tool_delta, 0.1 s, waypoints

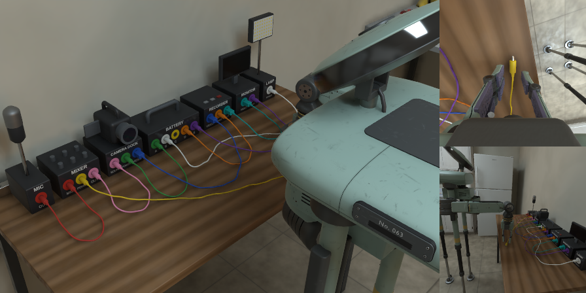R 252 863 1225, 0 100 0, 44 0 -90, 34. Base. Camera 905, 0 55 83, 100 0 0

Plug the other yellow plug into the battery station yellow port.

R500500502500500500500 B500500500
